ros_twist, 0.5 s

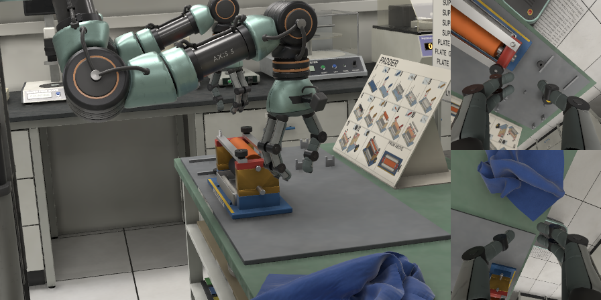R 421 -339 1016, 0 0 -100, -93 -36 0, 36, tips 0 -27 145, 12 26 147, -12 26 147. L 442 284 1016, 0 0 -100, -54 84 0, 38, tips 0 28 146, 12 -27 147, -12 -27 146. Base. Camera 84 -1488 1332, 19 96 -23, 98 -20 -5

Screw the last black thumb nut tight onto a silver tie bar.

right_twist: {linear: {x: 0.000, y: 0.000, z: 0.000}, angular: {x: 0.00, y: 0.00, z: 0.00}}
right_gripper: {position: 0.036}
right_thumb: {thumb_x: 0.000, thumb_y: 0.000, thumb_z: 0.000}
right_index: {index_x: 0.000, index_y: 0.000, index_z: 0.000}
right_middle: {middle_x: 0.000, middle_y: 0.000, middle_z: 0.000}
left_twist: {linear: {x: -0.047, y: 0.084, z: -0.044}, angular: {x: 0.00, y: 0.01, z: 1.23}}
left_gripper: {position: 0.038}
left_thumb: {thumb_x: 0.000, thumb_y: 0.000, thumb_z: 0.000}
left_index: {index_x: 0.000, index_y: 0.000, index_z: 0.000}
left_middle: {middle_x: 0.000, middle_y: 0.000, middle_z: 0.000}
cmd_vel: {linear: {x: 0.000, y: 0.000}, angular: {z: 0.000}}
